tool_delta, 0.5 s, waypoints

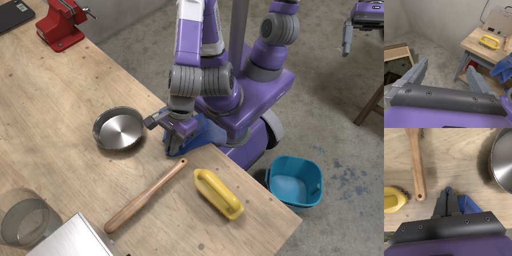R -84 718 403, -22 94 -26, -76 1 65, 7. L 430 541 573, -17 45 -88, -97 9 24, 94. Camera 1646, -3 84 55, 100 4 0

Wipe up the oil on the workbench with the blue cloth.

R488510501499501501498 L500500501500500500500
